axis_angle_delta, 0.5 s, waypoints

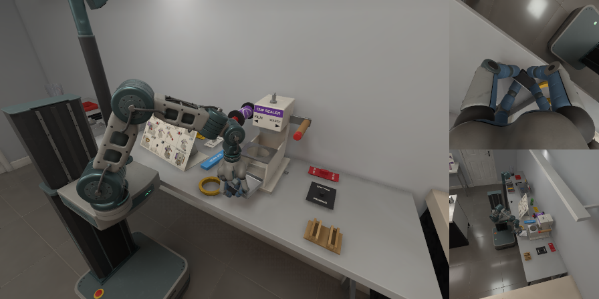R 501 237 105, 2 7 -100, -98 20 -1, 33, tips 0 -24 155, 20 0 157, 0 28 156, -20 0 157. Base. Camera 757 -292 647, -42 75 -52, 87 50 2

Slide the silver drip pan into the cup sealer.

position: 0.2 0.7 -3.7; rotation: 0.03 0.04 1.00 10.5; gripper: 1.8; thumb: 0.0 1.9 -1.0; index: -3.3 0.1 -2.2; middle: 0.0 -3.4 -2.0; ring: 3.3 0.1 -2.2
base: 0.0 0.0 0.0
